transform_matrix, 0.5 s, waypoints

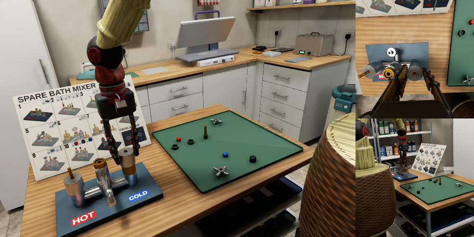R 539 387 135, 0 0 -100, -8 -100 0, 44. Base. Camera -20 533 486, 78 -46 -42, -54 -84 -7
matrix: 0.996 -0.084 -0.002 0.539 -0.084 -0.996 0.000 0.387 -0.002 0.000 -1.000 0.135; gripper: 0.044
base: 0.000 0.000 0.000

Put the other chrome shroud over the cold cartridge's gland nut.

matrix: 0.996 -0.084 -0.001 0.539 -0.084 -0.996 0.002 0.387 -0.001 -0.002 -1.000 0.123; gripper: 0.031
